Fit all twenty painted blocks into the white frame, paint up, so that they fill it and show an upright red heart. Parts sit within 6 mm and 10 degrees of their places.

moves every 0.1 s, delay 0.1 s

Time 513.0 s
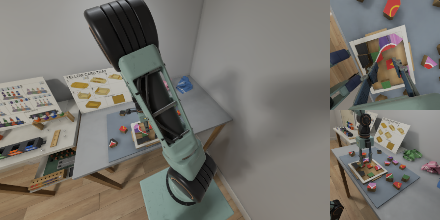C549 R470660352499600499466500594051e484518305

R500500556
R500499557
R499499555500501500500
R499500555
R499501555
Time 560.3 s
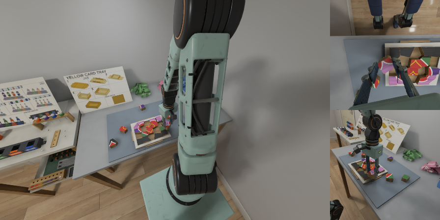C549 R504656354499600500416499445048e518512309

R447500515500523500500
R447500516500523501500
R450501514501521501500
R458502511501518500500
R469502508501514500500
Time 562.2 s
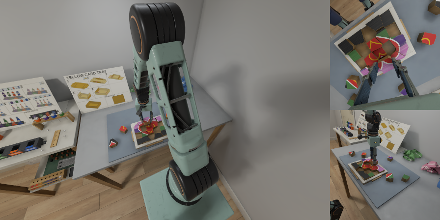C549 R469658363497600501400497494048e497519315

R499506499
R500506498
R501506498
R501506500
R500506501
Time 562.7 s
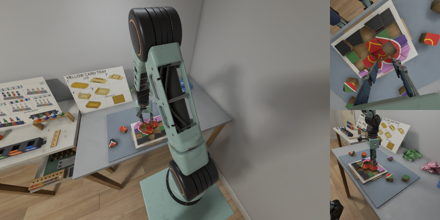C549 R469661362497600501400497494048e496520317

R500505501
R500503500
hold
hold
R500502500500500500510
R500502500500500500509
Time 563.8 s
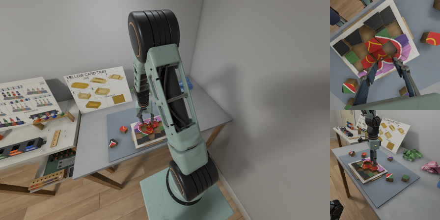C549 R469662363498600500400498493057e496522318

R497489508499497499500
R493492518500493500500
R488496532500487500500
R484500541500483500500
R483501545500482500500
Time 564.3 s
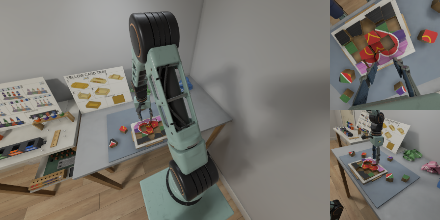C549 R466658371499600499402499482057e495524321

R483500546500481500500
R483500546501481501500
R484502542501483501500
R486503538501485500500
R489505527501489500500
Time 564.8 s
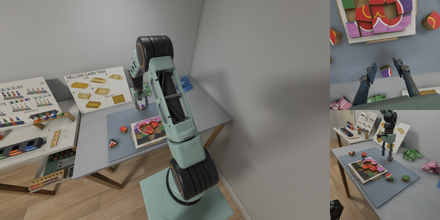C549 R458658395499600499413499450057e494538334

R493505515501493501500
R497504507
R500503502
hold
R500501500
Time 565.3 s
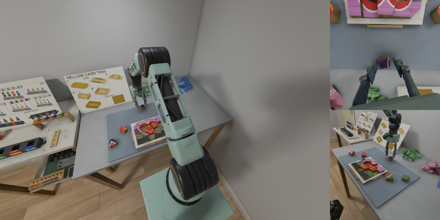C549 R454660403499600499420499440057e493545339

hold
hold
hold
hold
R500505500
R501509500
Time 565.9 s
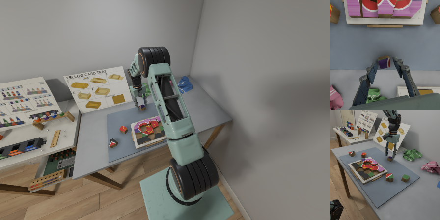C549 R454661403499600500419499441057e492545339

R501509500
R500506500
hold
hold
hold
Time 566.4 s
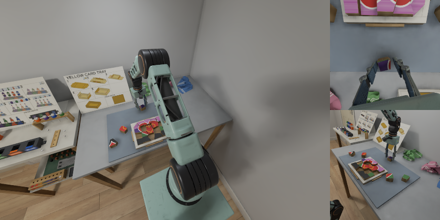C549 R454664403499600500419499441057e492547340

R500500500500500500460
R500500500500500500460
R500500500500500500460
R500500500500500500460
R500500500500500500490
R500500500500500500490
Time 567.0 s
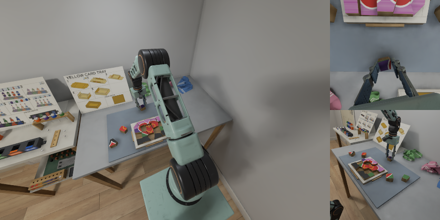C549 R454664403499600500419499441042e492547340

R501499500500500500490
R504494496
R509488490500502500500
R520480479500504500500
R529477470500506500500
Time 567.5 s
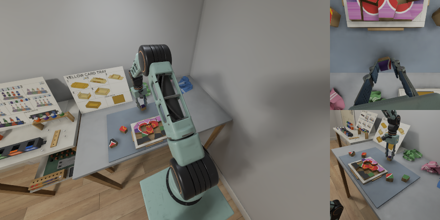C549 R457661400499600500418499442042e493544338

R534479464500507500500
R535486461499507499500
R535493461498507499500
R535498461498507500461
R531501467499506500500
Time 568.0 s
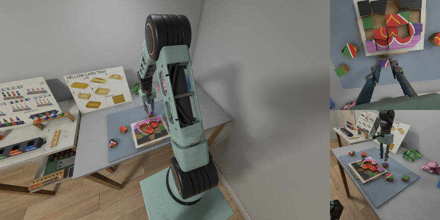C549 R476653380499600501412499453032e503524324

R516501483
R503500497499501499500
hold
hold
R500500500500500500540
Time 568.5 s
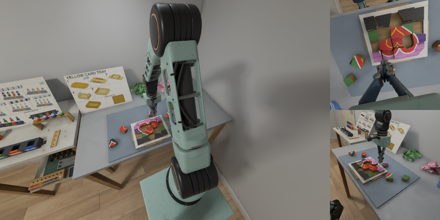C549 R482653373499600500410499457000e506519319

R498501503500502500540
R495503507500506500540
R490507514500512500540
R485510521500516500540
R484512521500517500527
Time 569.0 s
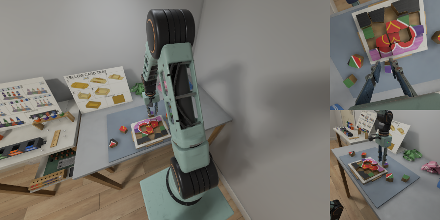C549 R479655378499600500405499469039e504522322

R486512519500515500500
R492509512500509500500
R496506506500505500500
R499504502
R500503501
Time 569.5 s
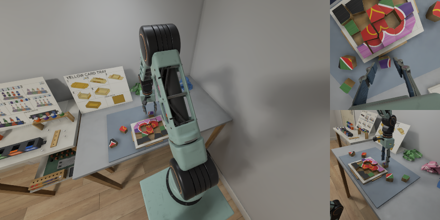C549 R474660385499600499401499488059e498529328

hold
hold
hold
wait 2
R500506500501500500500
R499511500
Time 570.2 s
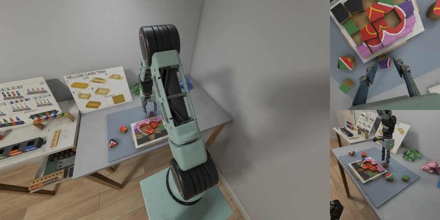C549 R474661385499600500401499488059e498530328

R499510500
R500506501
hold
R500501500
hold
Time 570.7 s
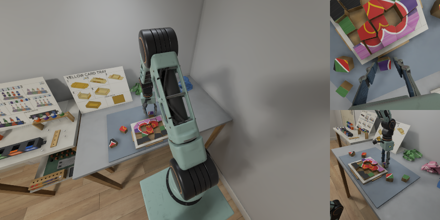C549 R473665385499600500401499488059e497531330

hold
R500500500500500501460
R500500500500500501460
R500500500500500500460
R500500500500500500460
R500500500500500500460
R500500500500500500490
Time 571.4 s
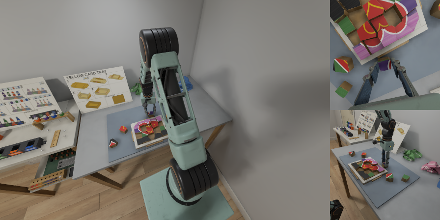C549 R473665385498600500401499488042e497531330

R500497500500500500490
R500491500500500500490
R501483499
R501477498
R507477492500498500500
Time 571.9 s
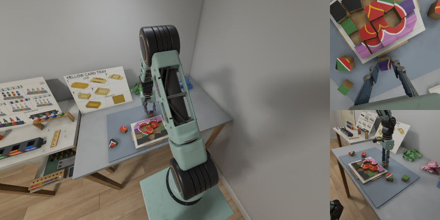C549 R473661385498600500401498488041e498529328

R516483481499495499500
R524491471499492500500
R531496462500489500500
R533500460500488500500
R530503463499490500500
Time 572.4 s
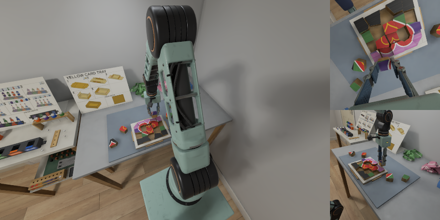C549 R483654373499600501403499476041e505519318

R521505474499493499500
R512505484499495499500
R504504493
R501504498
R500503500
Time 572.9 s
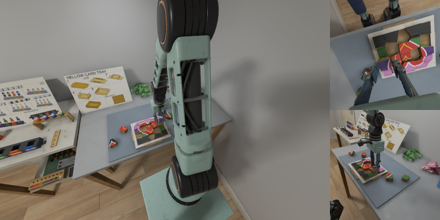C549 R493656360499600500407499464041e511515313

hold
hold
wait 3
R501501501
R501503501500499500500
R501504501
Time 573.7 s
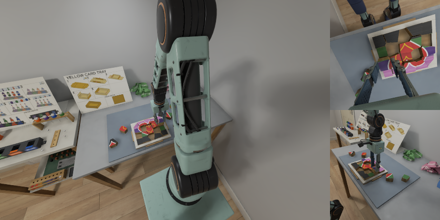C549 R494657361499600500407499464041e510515314

R500505500
R499505501
R498507501
R498510500
R498512499
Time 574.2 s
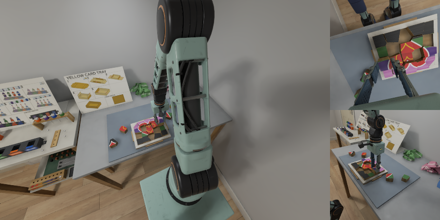C548 R493658361499600500407499464042e510516316

R498514499
R498516499
R497515500
R496514499
R496513499
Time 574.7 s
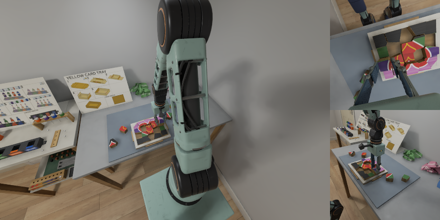C548 R494660362499600500407499464043e510517317

hold
hold
R496507498
R497502498500499499500
R497497498
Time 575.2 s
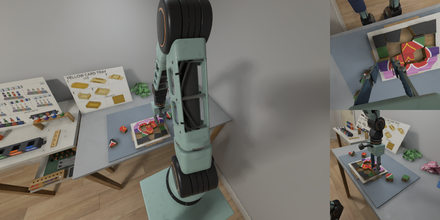C549 R493660361499600500407499464043e510517317

R500493499
R503491500
R504493500
hold
hold
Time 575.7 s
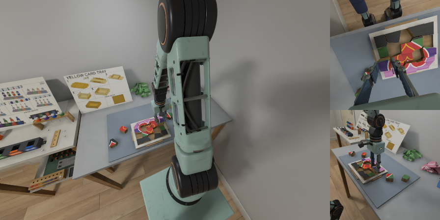C549 R494657361499600500407499463043e511515314

R500500500
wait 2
R500505501500502500500
R501509502500504500500
R500510501500503500500
R499507500
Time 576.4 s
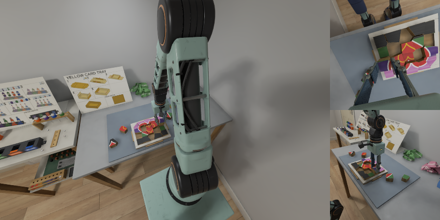C549 R495659361499600500406499466043e510516315

R498504499
R497502499
R498503499
R500505500
R501505500
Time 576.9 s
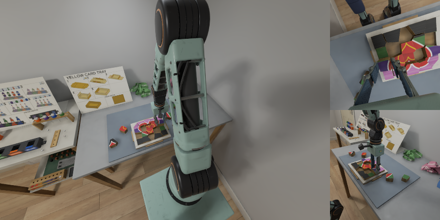C549 R494661361499600500406499466043e509517317

R501504500
R500503500
hold
hold
hold
R500499500500500500511
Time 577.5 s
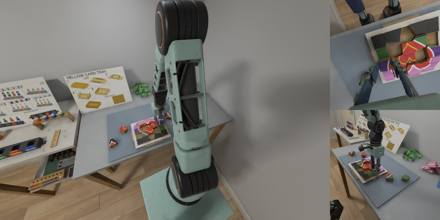C549 R494663361499600500406499466043e509518318

hold
hold
hold
hold
R500496500
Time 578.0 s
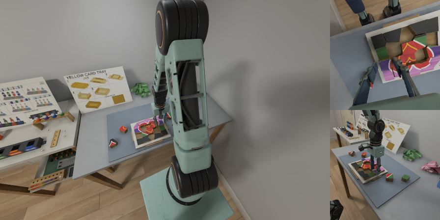C549 R494662361499600500406499466054e509518318

R500492500
R500491501500501500500
R502492503500502500517
R509495512500507500500
R517498522500513500500
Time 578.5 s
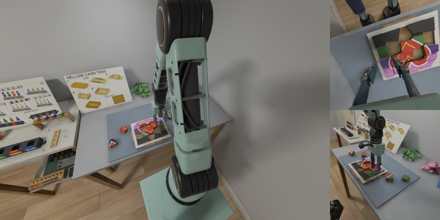C549 R495659362499600500405499469059e510516316

R524500532500518500500
R527501537500520500500
R526503536500520500500
R520504529500516500500
R514504519501510499500
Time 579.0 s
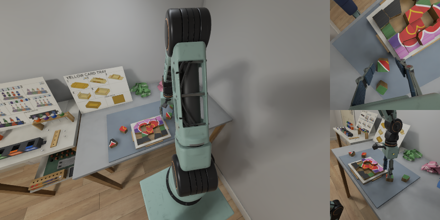C549 R507659379499600500400499503071e513521323

R507504509501505500500
R503504503
R501503501
hold
hold
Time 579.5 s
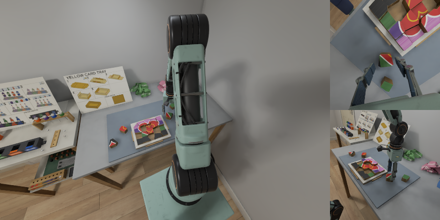C549 R510661383498600500400498510071e515524327

hold
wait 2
R499506501500500499500
R499510502
R499510501
R500506500
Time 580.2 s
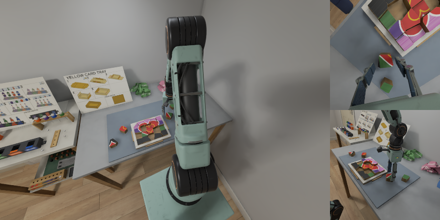C549 R510663384499600500400499510071e514526328

R500502500
R500501500
hold
hold
R500500500500500500460
R500500500500500500460
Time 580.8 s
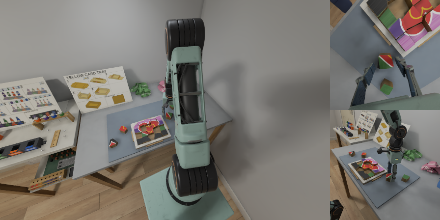C549 R510665384499600500400499510071e514527329

R500500500500500500460
R500500500500500500460
R500500500500500500460
R500500500500500500490
R500499500500500500490
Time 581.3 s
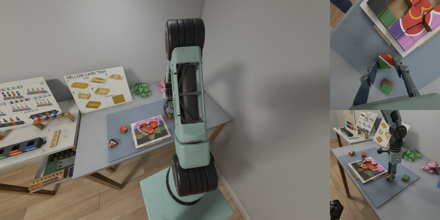C549 R510665384499600500400499510053e514527329

R500494500500500500490
R499487499500501500500
R496480495500505500500
R492476487500510500500
R483480472500521500500
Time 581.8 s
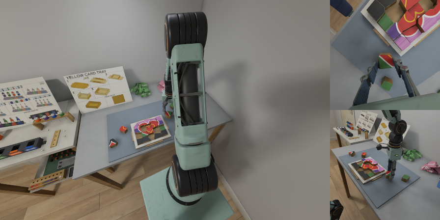C549 R509658382499600500401499515053e513524326

R473486458500533500500
R468493450499539500500
R468498449499539500500
R472501453499536500500
R477501462499530501500
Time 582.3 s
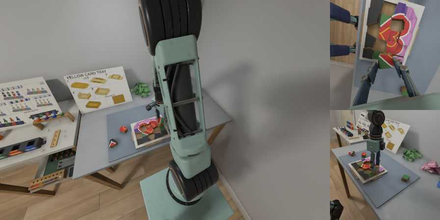C549 R494654358499600501429499570053e503514309

R485501476499520501500
R493502488499510500500
R497502496
hold
hold
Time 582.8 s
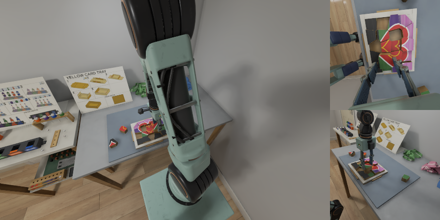C549 R488655349499600500449500586053e499512302

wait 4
R500502501501501500500
R500503501
R500504500
R501505500
R501506500
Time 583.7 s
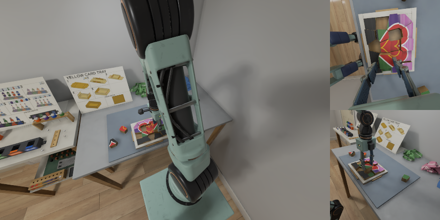C549 R488656349499600500450499586053e498512303

R500506500
R499507501
R499509501
R499511500
R500511500
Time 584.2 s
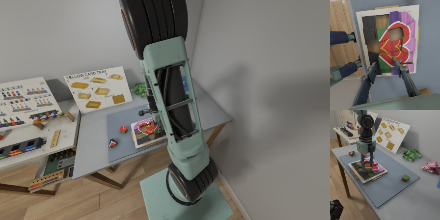C549 R488660349499600500450499586053e497514306

R501508500
R501504500
hold
R500501500
hold
hold
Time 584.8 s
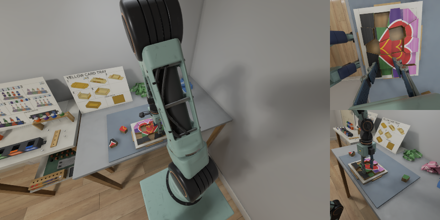C549 R488663349499600500450500586053e496516309

R500501500500500500510
hold
hold
hold
R500498500
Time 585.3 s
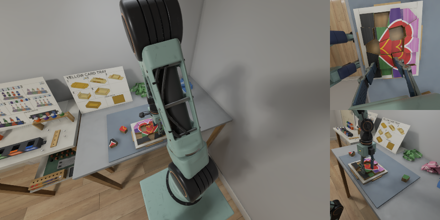C549 R488663349499600500450500586063e496516309

R500494500
R500491500
R501489501
R505492509500499500494
R511496522500498500500
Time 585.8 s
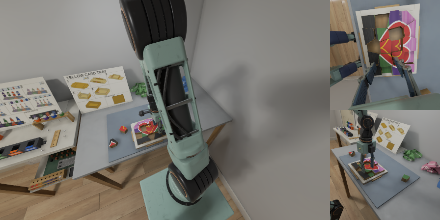C549 R489659350499600500449499586063e497514306

R517499533500496500500
R522500543500495500500
R525500548500494500500
R526500551500494500500
R525500550500494500500
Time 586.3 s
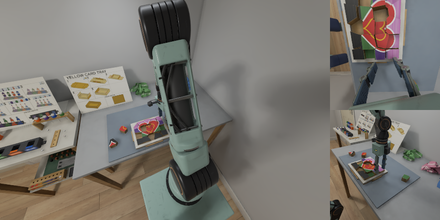C549 R499659371499600500442500582057e501519316

R525500549500494500500
R525500550501494500500
R525501549501494500500
R524502547501494500500
R520504540501495500500
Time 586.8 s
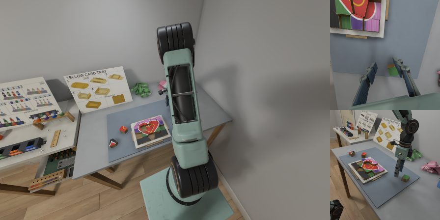C549 R513658398498600499433500575057e508530332

R514504529501497500500
R508504517501498500500
R503504507
R501503502
hold
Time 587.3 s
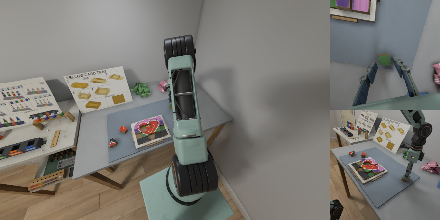C549 R519661409498600499430499571057e513539340

R500501500
hold
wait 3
R500505500
R500510500500499499500
R500510500
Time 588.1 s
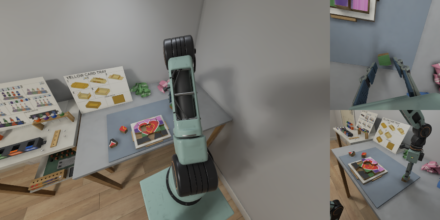C549 R519662409498600500430499571057e513539340

R500506500
hold
R500501500
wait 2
R500500500500500500460
R500500500500500500460
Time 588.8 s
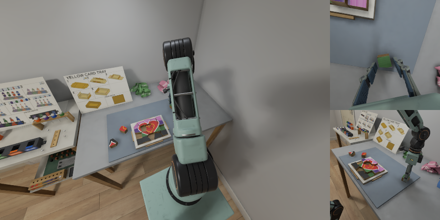C549 R519665409499600500429499571057e512541341

R500500500500500500460
R500500500500500500460
R500500500500500500460
R500500500500500500490
R498497497500499500490
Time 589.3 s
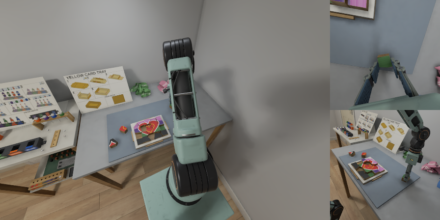C549 R519665409499600500429499571041e512541341

R494491492500497500490
R484483482501492500500e498479484
R472477469500486500500
R463477460499481500500
R460483456499480500500
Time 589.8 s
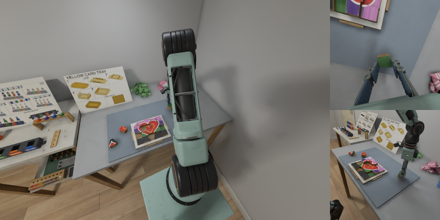C549 R512658401499600501421499561041e511532334

R459490455499479500500
R459496454499478500500
R458499454499479500500
R458500454499479500500
R458500454499478500500
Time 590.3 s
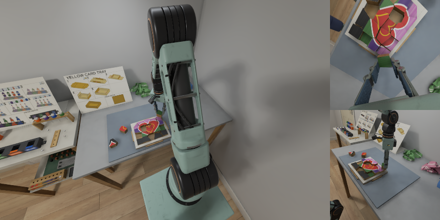C549 R490653377500600501404499526041e504519319

R459500454499479501500
R459500454499479501500
R459500454499479500500
R461502457499480500500
R467504463499483500500
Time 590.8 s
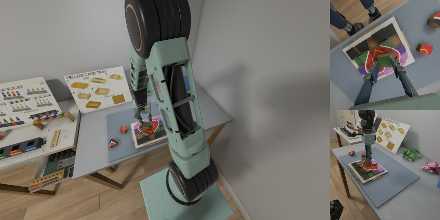C549 R467653352499600501401500486041e497514307

R476505474499487501500
R486505485499493501500
R494504493499497500500
R498503498500499500500
R500503500
